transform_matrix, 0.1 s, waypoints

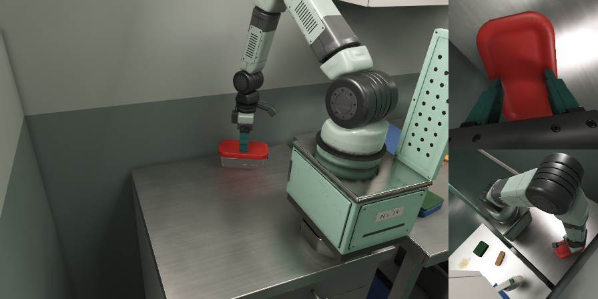R 102 -404 953, 0 0 -100, 44 90 0, 60. Camera 562 548 1541, -33 -80 -50, -93 36 3
matrix: -0.896 0.444 0.000 0.102 0.444 0.896 0.002 -0.404 0.001 0.002 -1.000 0.953; gripper: 0.060

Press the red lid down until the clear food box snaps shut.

matrix: -0.897 0.443 -0.003 0.088 0.443 0.897 -0.008 -0.398 -0.001 -0.008 -1.000 1.016; gripper: 0.094
